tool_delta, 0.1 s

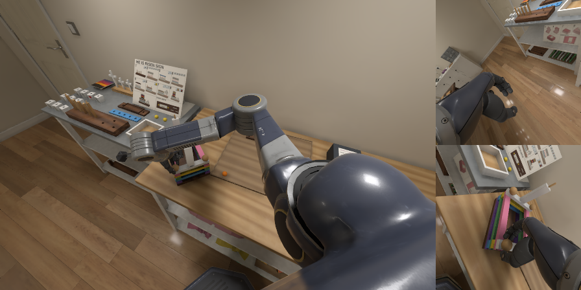R -175 537 390, 21 97 -10, -5 12 99, 29, tips 15 25 124, 25 68 125, 7 71 126, -10 43 56, -22 42 51. L -536 407 -21, 0 100 0, 70 0 -72, 32, tips 15 -23 124, 23 -70 125, 7 -70 125, -10 -40 66, -22 -39 59. Base. Head -34 46. Camera 657, 0 72 69, 100 0 0

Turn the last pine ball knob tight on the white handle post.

R498500500495499450501t500500500i500501500m500499499r500499503l500499502 L501501499500500500501t500500500m500500500r500500500l501500499
